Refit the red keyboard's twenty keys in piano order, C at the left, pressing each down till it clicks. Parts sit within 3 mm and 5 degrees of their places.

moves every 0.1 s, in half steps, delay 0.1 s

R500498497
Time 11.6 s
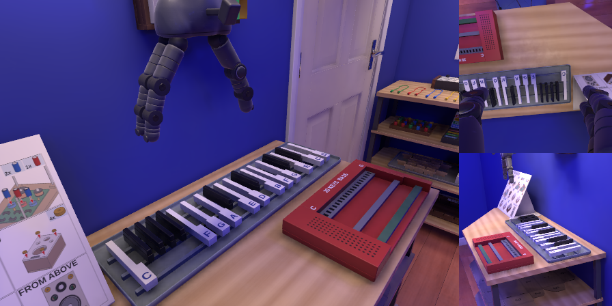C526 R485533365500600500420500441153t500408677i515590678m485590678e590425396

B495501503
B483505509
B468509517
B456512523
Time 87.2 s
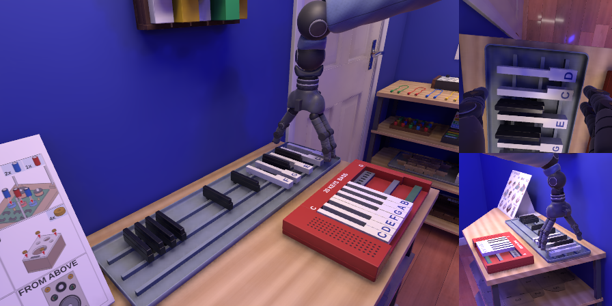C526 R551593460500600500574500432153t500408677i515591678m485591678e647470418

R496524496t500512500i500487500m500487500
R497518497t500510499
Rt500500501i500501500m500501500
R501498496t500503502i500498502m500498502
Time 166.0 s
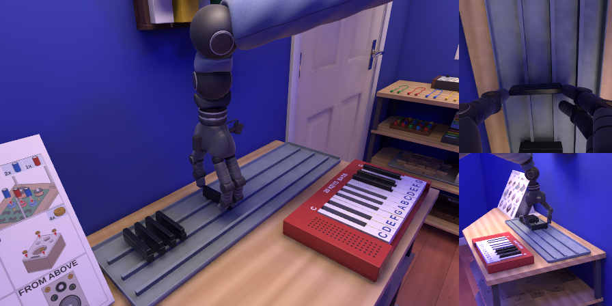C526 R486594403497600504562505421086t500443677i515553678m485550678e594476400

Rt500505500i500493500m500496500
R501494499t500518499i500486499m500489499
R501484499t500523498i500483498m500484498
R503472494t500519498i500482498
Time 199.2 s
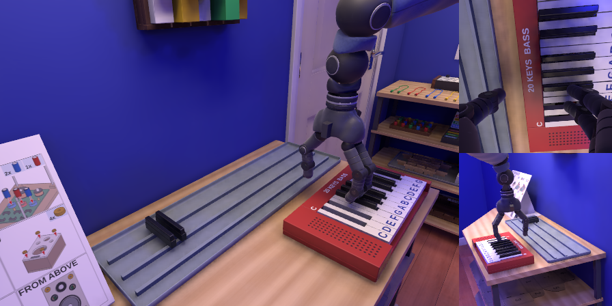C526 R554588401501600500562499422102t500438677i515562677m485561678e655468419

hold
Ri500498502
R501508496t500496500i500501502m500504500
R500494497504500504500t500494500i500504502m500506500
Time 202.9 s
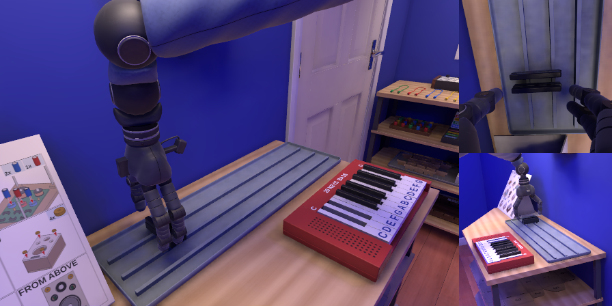C526 R457592374497600504562505421112t500432677i515566678m485566678e566477376

R501518496t500512500i500488500m500488500
R501516496i500488500m500488500
Rt500508500i500488500m500488500
Rt500504500i500489500m500489500
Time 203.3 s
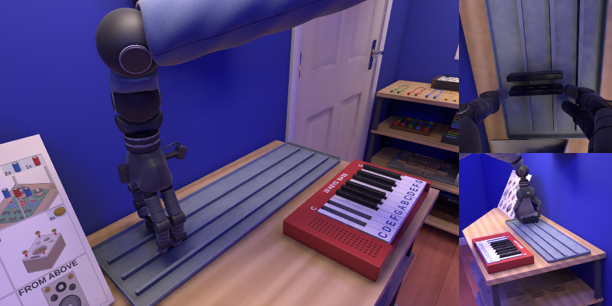C526 R457595373497600504562505421091t500443677i515556678m485556678e565479377

Rt500492500i500501500m500495500
Ri500502500m500495500
Rt500505500i500495500m500496500
Rt500518499i500486499m500489499
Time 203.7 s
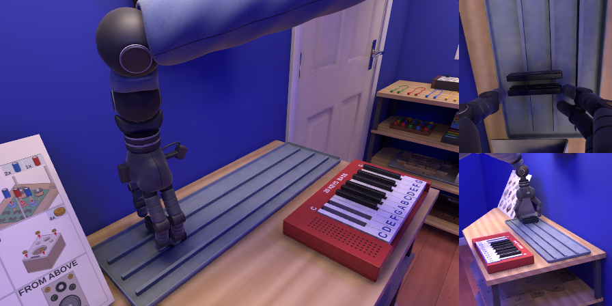C526 R457594373497600504562505421092t500437677i515554678m485548678e565479377

R500494497t500525498i500481498m500485498
R500484497t500503500i500496500m500498500
R503474494t500508500i500488499m500498500
R515466484t500515499i500481498m500494499
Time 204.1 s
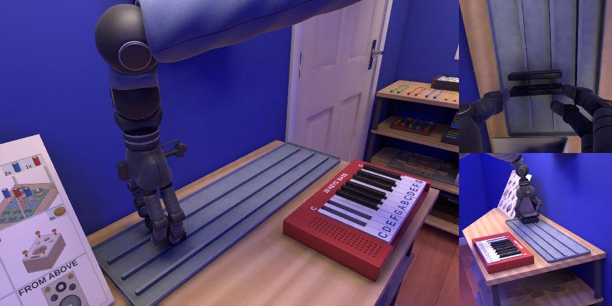C526 R457593373497600504562505421078t500445677i515553678m485538677e566478377

R531462472t500518499i500480498
R550456459t500521497i500476497m500489498
R564452456e546446523
R581462476t500517498i500479498m500497500e561436528
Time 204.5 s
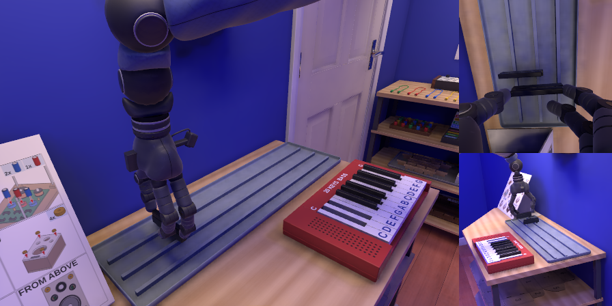C526 R465585367497600504562506421072t500447677i515554678m485529676e571472380

R593476495t500512499i500481498m500502501e570454542
R600490512t500508500i500483499m500505502e575482554
R600496520t500506500i500485499m500506501e578492557
R599498522499500499500t500505500i500486499m500506501e579492553
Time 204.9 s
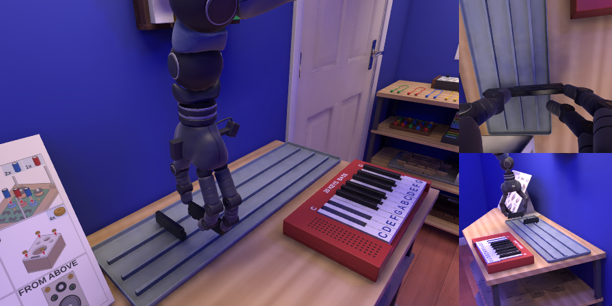C526 R485581367496600505562506421073t500447677i515554678m485530677e586461389

R599496522e582492550
R599498522t500509499i500481498m500499500e582496547
R599498522t500514499i500479498m500496499e582498544
R597496521t500516499i500478498m500495499e583498540
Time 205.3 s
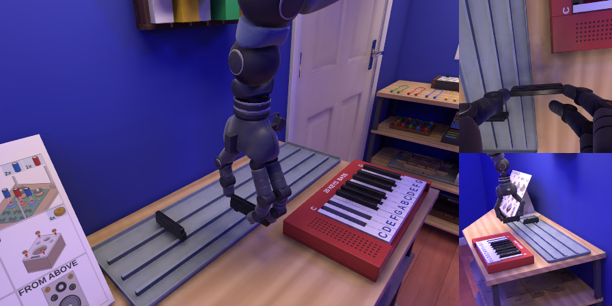C526 R506580372496600504562506421075t500446677i515553678m485534677e605459400

R597496521i500479498e585498537
R599498522t500514499i500482499m500499500e587500535
R599498522t500512499i500483499m500501500e589500532
R596498522t500510499i500484499m500502500e589504529
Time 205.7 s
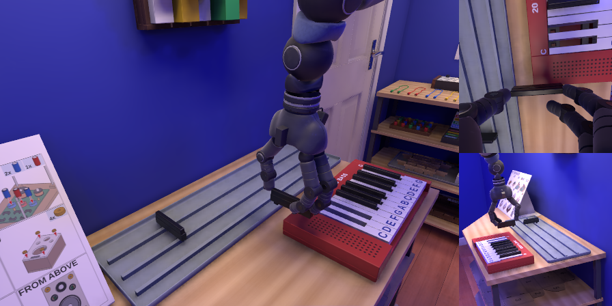C526 R527580377496600504562506421073t500447677i515554678m485530676e624457408

R596496522500498497500t500509499e592504526
R599496522i500484499m500502500e599504525
R596500519i500482498e595508521
R580508516t500510499i500481498e579512517
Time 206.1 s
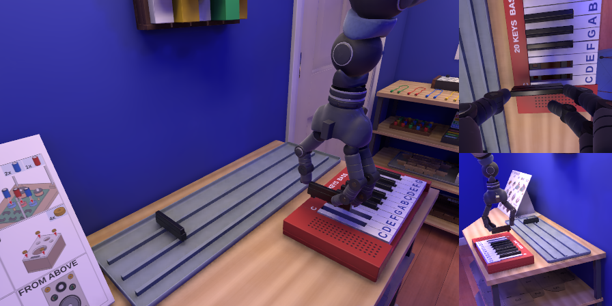C526 R548580382496600504562506422074t500447677i515554678m485532676e645457413

R559514513t500511499i500480498m500499500
R530516506t500513499
R513514501
R503508497i500481498
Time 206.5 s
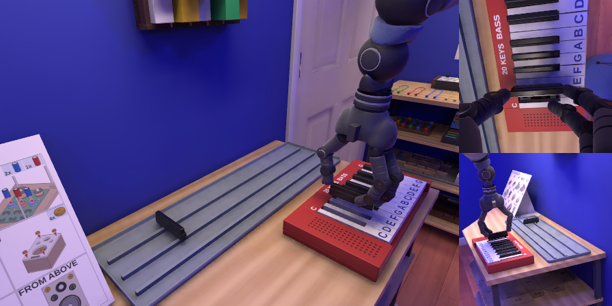C526 R559583384497600504562505422074t500446676i515553678m485532676e657460415

Rt500512499i500483499
Rt500511499i500484499
hold
Rm500501501
Rt500510500
R500496497i500484499m500501500
hold
Ri500482498
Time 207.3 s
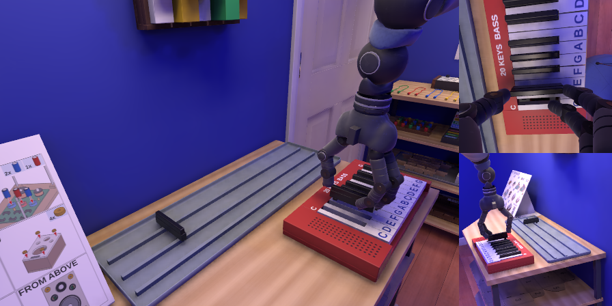C526 R559584384497600504562505422075t500446677i515553678m485533677e657460416

hold
Rt500512499i500480498m500498500
Rt500513499
R498498496501500501500t500514499
R495500493503502503500t500513499i500482499
R494502489504502504500t500512499i500483499
R494502489504502504500t500511499i500484499m500501500
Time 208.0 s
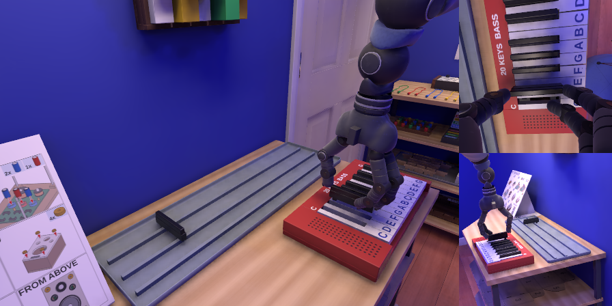C526 R559584384496600505562506422073t500446677i515553678m485531677e656460416

R495504490t500510499i500484499m500502500
R498506496501500501500
R500506497
R500506497i500482498
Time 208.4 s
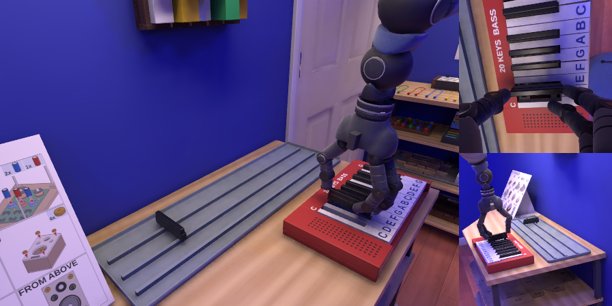C526 R558586383495600507561509421074t500446677i515553678m485532677e655461416

R500506497
R500506497
R500506497499500499500t500512499i500481498m500499500
R500508497497500497500
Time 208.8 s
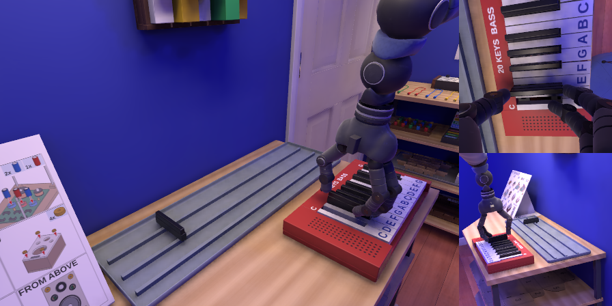C526 R558588383494600507561509421075t500446676i515553678m485533677e655462416

R499508499497500497500
R499506499496500496500i500484499
R499502499
R500500497t500511499
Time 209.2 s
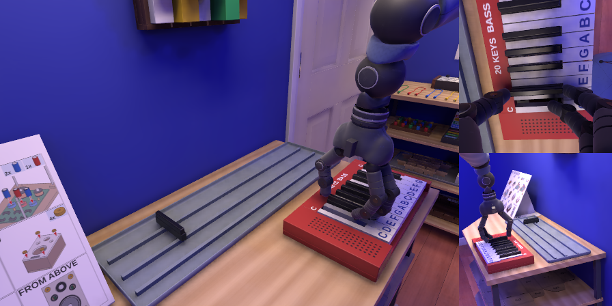C526 R558590383497600504561505421074t500446676i515553678m485532677e654464417

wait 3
Rt500505500i500491500m500501500
Rt500501500i500499500m500501500
Rt500499500i500501500
Rt500498500i500503500m500503500
Rt500497500i500504500m500504500
Rt500493500i500508500m500511500
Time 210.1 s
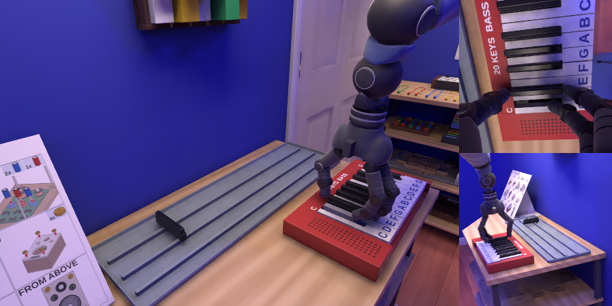C526 R557590383497600504561504421077t500444676i515554678m485533677e653464417

Rt500489500i500514500m500524501
Rt500494500i500515500m500523501
Rt500499500i500513500m500517501
Rt500503500i500509499
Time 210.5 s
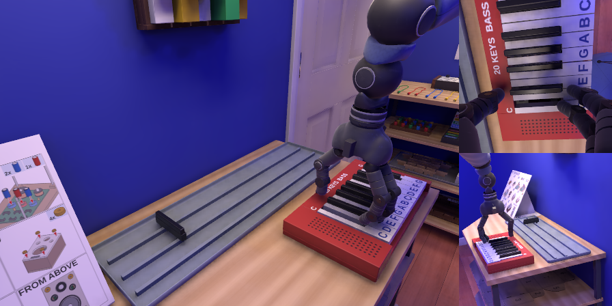C526 R558590383497600504561504421102t500435677i515565678m485553678e653464417

R500490497
R500470497i500502499e508482494
R492460506499500499500i500493500
R473472524496498496500i500489501
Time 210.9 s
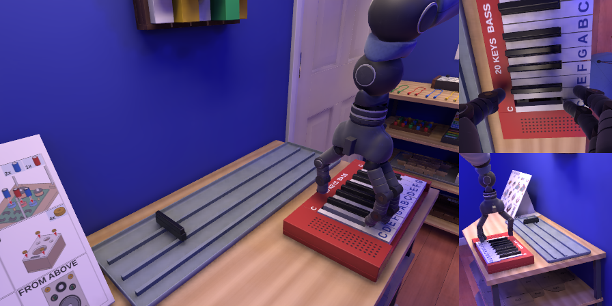C526 R557588383497600504561505421107t500438676i515573677m485560678e654462416

R457490539494498495500i500490501
R451502545496498496500
R458508538i500497500
R476516521e480510501
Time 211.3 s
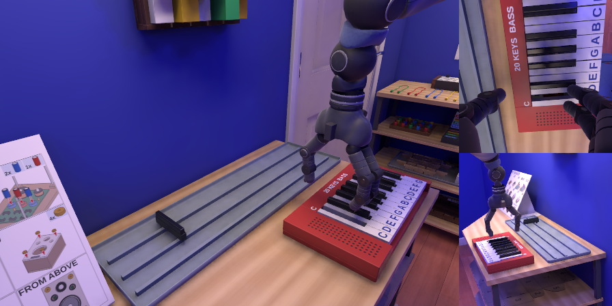C526 R550585390500600500562500422102t500438676i515563678m485561678e649462415

R490518508
R499514499503500503500
R498510496504500504500
R500512497
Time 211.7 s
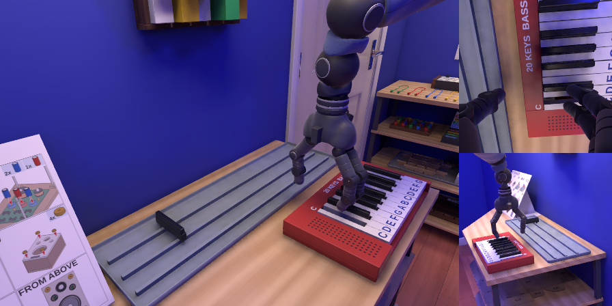C526 R547588394500600500563500422101t500438677i515562678m485561678e646463415

R500514497
hold
Ri500498502
hold
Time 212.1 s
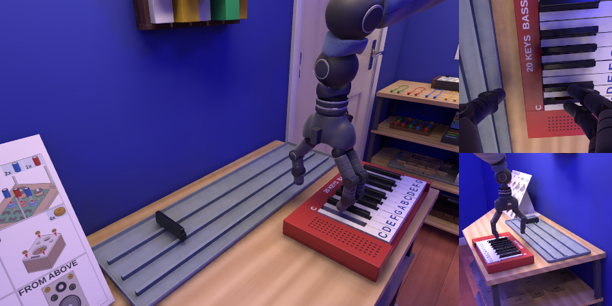C526 R547588394501600500563499422102t500438677i515563677m485561678e645463415

R501510496i500497503
R501502496t500494500i500503503m500506500
R501486496503502506500i500504503
R490476493502502504500i500506502
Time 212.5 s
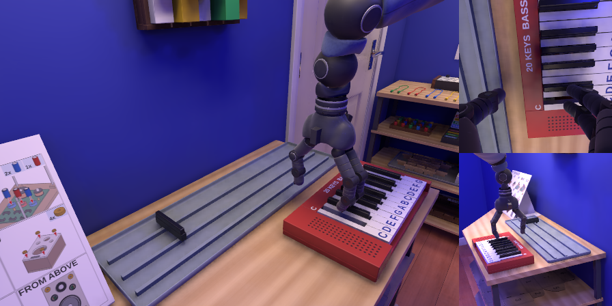C526 R547588394501600499563499422103t500437677i515562678m485562678e645463415

R468476485i500503500
R442484475i500500499
R419492467i500499498e421494480
R406494464503500503500
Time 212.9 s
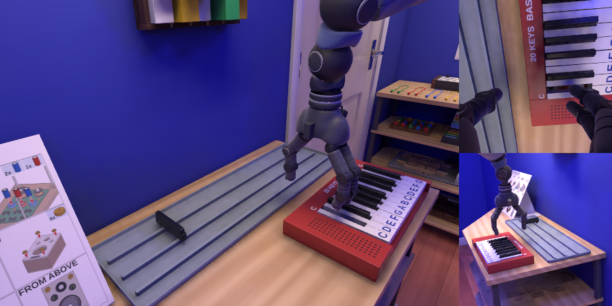C526 R540585391500600500562500422112t500432677i515567680m485566678e640462414

R403496464
R405498462i500501500
R405498462501500501500
R403496464503500503500e410504462
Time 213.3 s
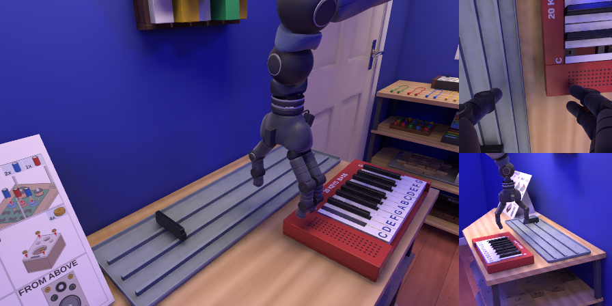C526 R520585384499600501562501422112t500432677i515566678m485566678e620462408

R402496463
R405496462503500503500
R405498462
R405498465503502503500
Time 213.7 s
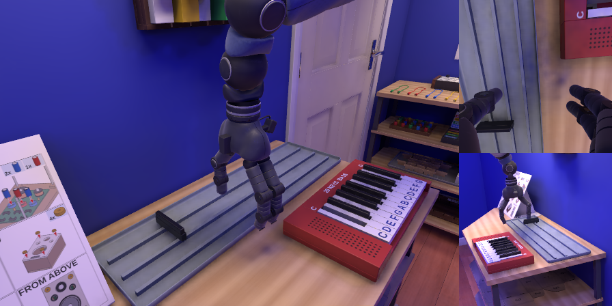C526 R499584377499600502562502422112t500432677i515567678m485566678e601463399

R403500464e417512446
R405504474503500503500
R403510494
R416520516503500503500
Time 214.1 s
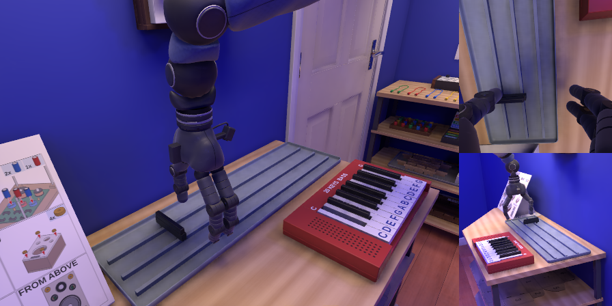C526 R478585371498600503561503421113t500432677i515567678m485566678e583465388

R434524529
R456522533
R473514527
R487508515
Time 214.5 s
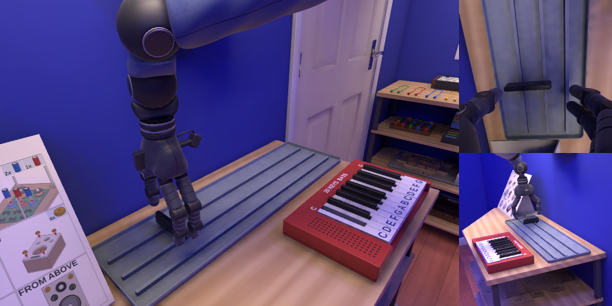C526 R463590376498600504561504421113t500432677i515567678m485566678e571472380

R493502505
hold
hold
hold
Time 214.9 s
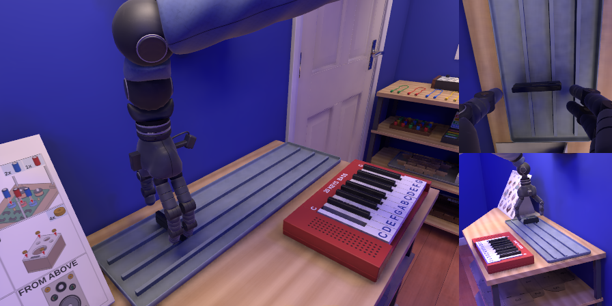C526 R461591378497600504561505421113t500432677i515567678m485566678e570473379

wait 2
R503498497
hold
R501498499
hold
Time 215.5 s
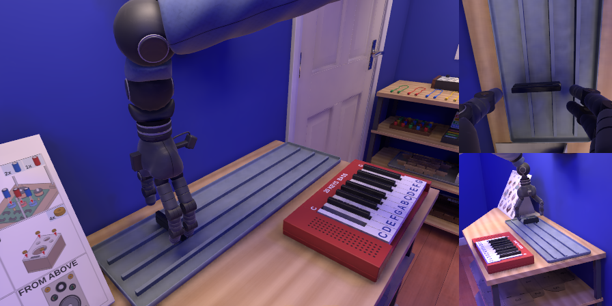C526 R462591378497600504561505421113t500432677i515567678m485566678e570473380

hold
R500510497t500504500i500497500m500497500
R501520496t500512500i500489500m500489500
R501516496t500512500i500488500m500489500
Ri500488500m500489500
